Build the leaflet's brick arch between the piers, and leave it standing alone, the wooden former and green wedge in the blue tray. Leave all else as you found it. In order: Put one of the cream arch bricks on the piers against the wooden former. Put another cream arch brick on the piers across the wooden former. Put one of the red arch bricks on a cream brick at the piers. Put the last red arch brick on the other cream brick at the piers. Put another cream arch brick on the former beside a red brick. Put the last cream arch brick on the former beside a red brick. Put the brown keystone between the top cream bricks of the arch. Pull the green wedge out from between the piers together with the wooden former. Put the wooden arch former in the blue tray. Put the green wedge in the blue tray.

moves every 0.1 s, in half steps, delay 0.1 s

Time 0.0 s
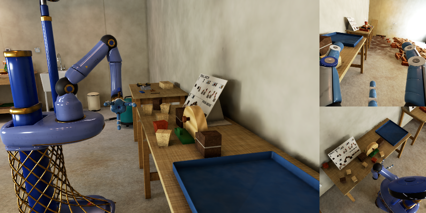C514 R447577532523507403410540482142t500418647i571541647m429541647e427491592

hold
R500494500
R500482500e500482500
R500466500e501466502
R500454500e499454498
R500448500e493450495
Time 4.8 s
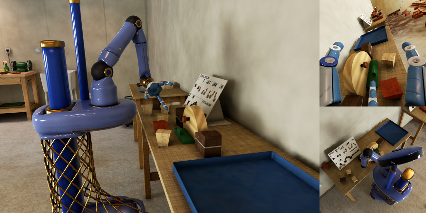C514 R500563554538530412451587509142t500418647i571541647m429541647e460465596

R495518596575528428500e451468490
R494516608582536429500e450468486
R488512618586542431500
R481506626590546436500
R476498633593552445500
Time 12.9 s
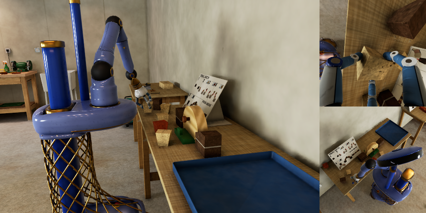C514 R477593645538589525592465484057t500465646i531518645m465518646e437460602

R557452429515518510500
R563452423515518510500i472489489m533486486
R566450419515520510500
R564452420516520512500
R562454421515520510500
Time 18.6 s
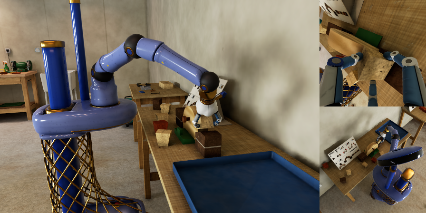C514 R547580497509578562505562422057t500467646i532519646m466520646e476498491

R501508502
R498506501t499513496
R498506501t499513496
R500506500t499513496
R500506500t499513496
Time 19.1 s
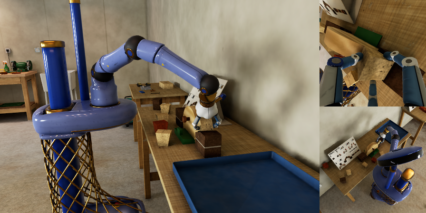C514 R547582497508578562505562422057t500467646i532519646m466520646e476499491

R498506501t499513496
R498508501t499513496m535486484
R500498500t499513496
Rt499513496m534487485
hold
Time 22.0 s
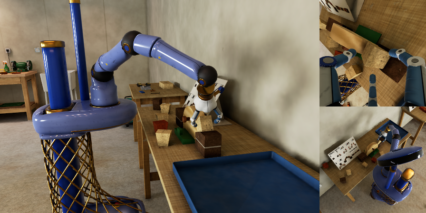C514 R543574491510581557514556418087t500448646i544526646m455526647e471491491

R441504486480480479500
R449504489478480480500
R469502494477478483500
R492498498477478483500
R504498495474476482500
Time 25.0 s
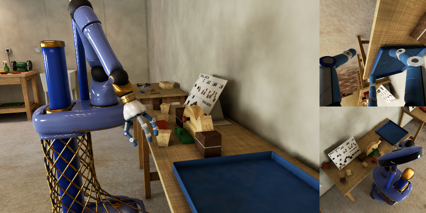C514 R484582458540589479589457485087t500448646i544526646m455526647e421461502

B512536500
B515546500
B518553501
B519557501
B519559500
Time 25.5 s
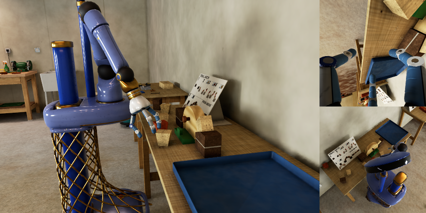C514 R488582485539589478589457486087t500448646i544526646m455526647e425461528

B519557500
B518552500
B515545500
B511535500
B507523501
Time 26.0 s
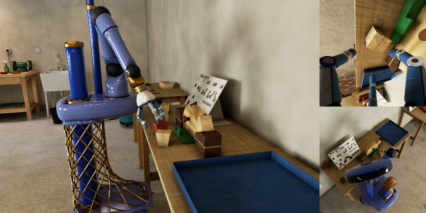C514 R492582512539589478589457486087t500448646i544526646m455526647e429460555

hold
hold
hold
R500500500
hold
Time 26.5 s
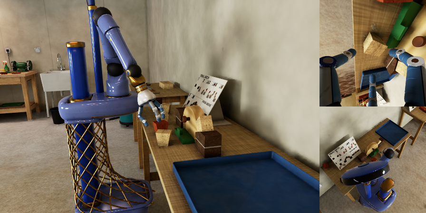C514 R492582515540589478589457486087t500448646i544526646m455526647e429461558

hold
R503508501
R508516502
R516532500500502500500
R521546500
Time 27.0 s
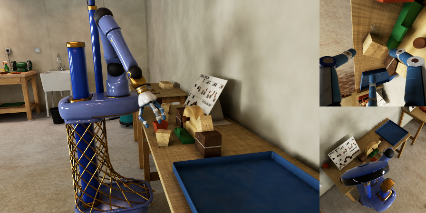C514 R494586515540589478589457485087t500448646i544526646m455526647e433462555

R524554498
R523556497t500503500i497498500m503499500
R519550497t500509500i492496500m507496500
R514538497t500512500i489494500m510494500
R510524497t500512500i490494500m510494500
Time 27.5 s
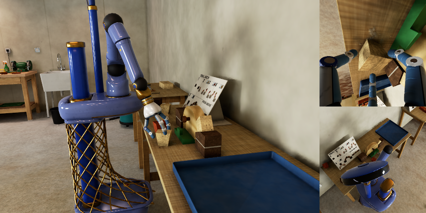C514 R499599514540589478589457485073t500456646i538522646m461522647e445471548

R504512500t500511500i490494500m510494500
R502504499t500501500i497498500m503498500
Rt500507498i487493496m512494496
Rt500516495i476487491m523487491
Rt500521492i470484487m529485487
R500500500t500520493m528486488
hold
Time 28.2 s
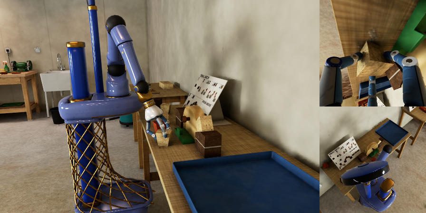C514 R500601514539589478589457485057t500465645i533518646m467517646e447472547

Rt500518494
R500494500496498502500
R500490500495494503500
R498480501491486505500
R497470504488480507500
R500456509482474509500
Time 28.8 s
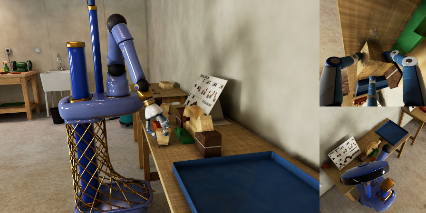C514 R500598514538589476591460496057t500465645i533518646m468517646e448468551

R506448515482470512500
R510444522482470512500
R514444526482470512500m528488489
R519442531480470513500
R521438532481468515500
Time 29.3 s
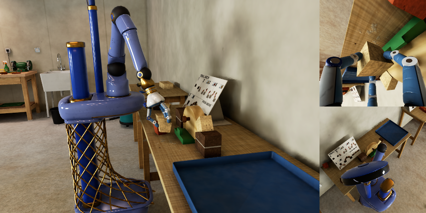C514 R503583520536589471592472529057t500465645i533518646m468517646e452457567

R522438533482468514500
R521438532482470514500
R522442533482470517500
R524446537483470516500
R529452541483470516500i470487488
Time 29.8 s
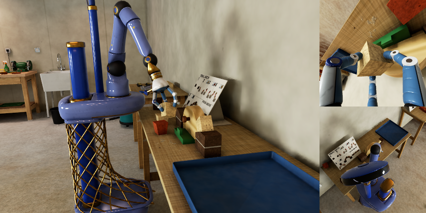C514 R509567529533588466582492557057t500465645i533517646m468518646e451449585

R531458545483470516500
R534464550483470516500
R535470552483470516500
R536472554484470517500
R536476555483470518500
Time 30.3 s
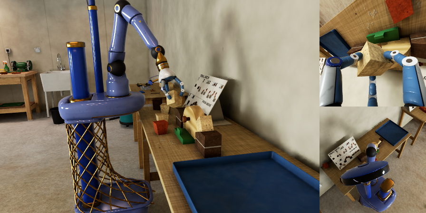C514 R518558542530587460562514577057t500465645i533518646m468518646e450446596

R535484556484470517500
R532494555484470517500
R529508555484470517500
R530522556485470519500
R528530557485470519500
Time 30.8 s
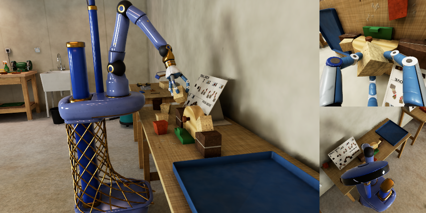C514 R526558557527585455534535587057t500465645i533518646m468518646e455446599

R526534557485470519500
R523534556485470519500
R521534552485470519500
R519534544486470521500
R515534533486472521500i469487487m528488489
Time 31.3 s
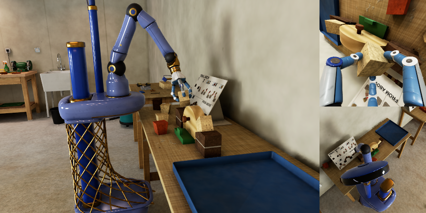C514 R532568571524583450502551586057t500466645i533518646m468518646e468451600

R510528519489474517500
R503522510491478514500
R499514503492486511500
R499508498495492507500
R500504500
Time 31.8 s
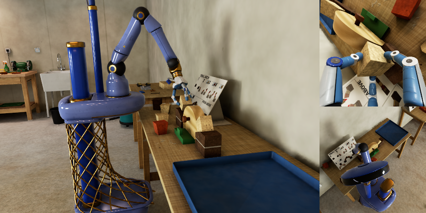C514 R534574574522582447481557580057t500466645i533519646m468518646e475455600

hold
hold
Rm529489488
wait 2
R500500500
R500504500
R502508499
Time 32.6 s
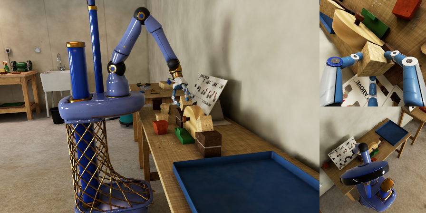C514 R534575574522582447480557580057t500466645i533519646m468519646e476455600

R503508501
R501508502
R500508500
R502508499
R502508499499498498500
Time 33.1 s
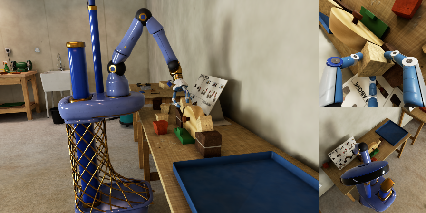C514 R534578573522582447480557580057t500466645i533519646m468519646e478457600

R500510500
R500510500
R502508499
R500506500
R500506500
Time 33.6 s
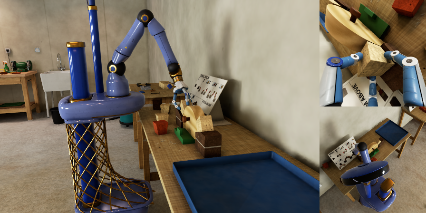C514 R535581573523582447480557580057t500466645i533519646m468519646e481459600

R500506500
R500506500
R498506501
R500498500
hold
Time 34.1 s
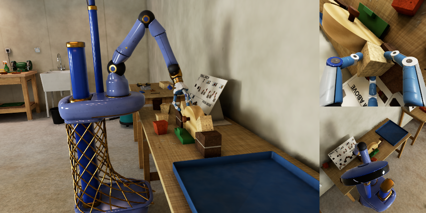C514 R535582573523581447480557579057t500466645i533519646m468518646e482459600

R500498500
Rt500516494i468486486m530489488
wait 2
R500500500t500510497i480491493m519493494
Rt500502500i496498500m503499500
Rt500499500i501500500m499500500
Rt500499500i501501500m499501500
R500500500t500498500i501501500m499501500
Rt500498500i501501500m499501500
Rt500493500i504503500m496503500
Rt500494501m496503500
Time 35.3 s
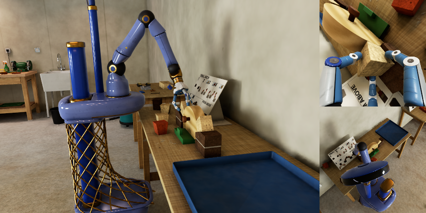C514 R535582573523582447480557580065t500461646i536521646m464520646e482459600

Rt500495501i503502500m497502500
Ri501500500
Rt500499500
Rt500499500
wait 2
R499494503t500495500i503502500m496502500
R499486507t500492500i506504500m494504500
R496474514502502499500
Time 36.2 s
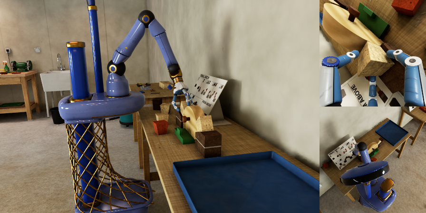C514 R535581574523582447480557579077t500454646i540523646m460523646e481459600

R490464519
R475458525503504496500t500499500
R458458532506508494500
R441464538510514490500
R432474548514518488500
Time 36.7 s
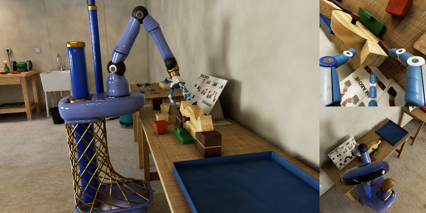C514 R528571580524583449486555582087t500448646i545526646m456526646e467450604

R446484561516520487500
R468492572516520487500
R494500587518520488500
R514504599518520488500
R525506607518522488500
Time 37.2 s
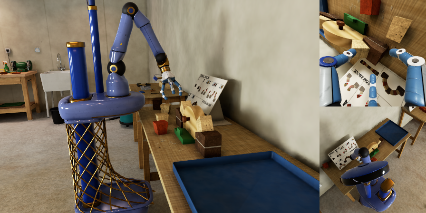C514 R519568600527586457508542590087t500448646i545526646m456526646e460447610

R526508608518522488500
R526506608518520488500
R527506606518520488500
R526506604519520490500
R526508604519520490500
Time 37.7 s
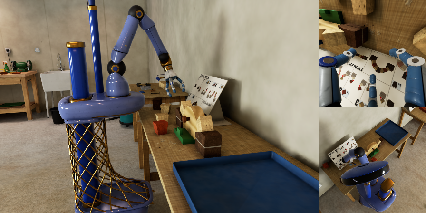C514 R526570629529589466530526592087t500448646i545526646m456526646e469452617

R525506607519522490500e539524527
R526506608519522490500
R527506606519520490500
R524506605519520490500
R525506607519522490500
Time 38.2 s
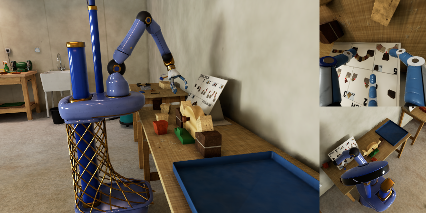C514 R533572658531592475550507586087t500448646i545526646m456526646e479459627

R528506607519522490500
R529506605520520491500
R532506598520520491500
R544506590520522491500
R557508581520522491500e533550532
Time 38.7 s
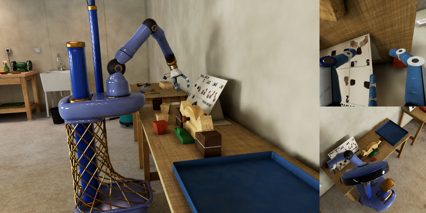C514 R540573687533593484567488573087t500448646i545526646m456526646e486470640

R576508570521520493500
R589510561521520493500
R593512555520520491500
R588514550519520492500
R575516539517516493500
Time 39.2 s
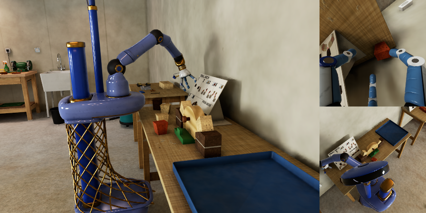C514 R561576705536593494579474555087t500448646i545526646m456526646e496488649

R558520528513512495500
R535518515509506495500
R519512506
R507504501
hold
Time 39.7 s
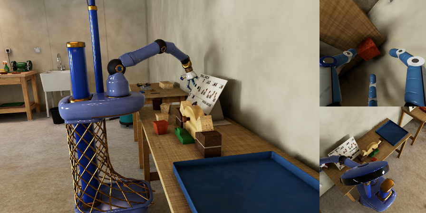C514 R572580711537593498583468546087t500448646i545526646m456526646e499498652

hold
R501500497
hold
hold
hold
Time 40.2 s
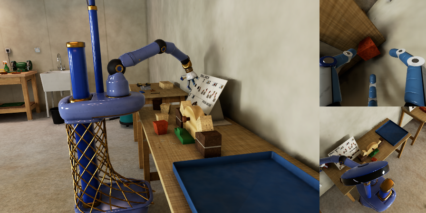C514 R572581710538593498582467546087t500448646i545526646m456526646e499497652

R506506499500502500500
R515514499
R523530497500502500500
R528542494500502500500
R523554492
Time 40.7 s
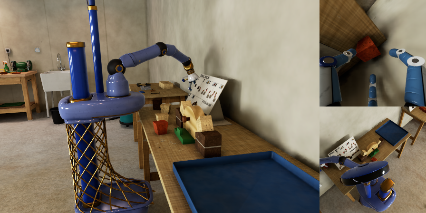C514 R576586710537593497583468545087t500448646i545526646m456526646e501505654

R514560492t500503500i497498500m503498500
R505556493t500509500i493495500m507495500
R502546495t500512500i489494500m511494500
R498530496t500512500i490494500m510494500
R499514498t500512500i490494500m510494500
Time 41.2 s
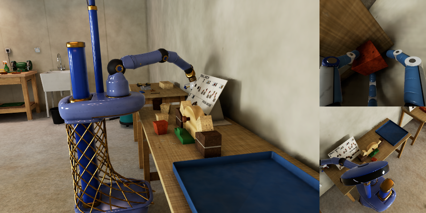C514 R578600708537593497583468545067t500459647i535521646m464522646e502513655

R500506500t500501500i499500500m501499500
Rt500508498i491495498m512491497
Rt500518494i481489492m524484491
Rt500525492i474485488m531480487
R500502500m529479487
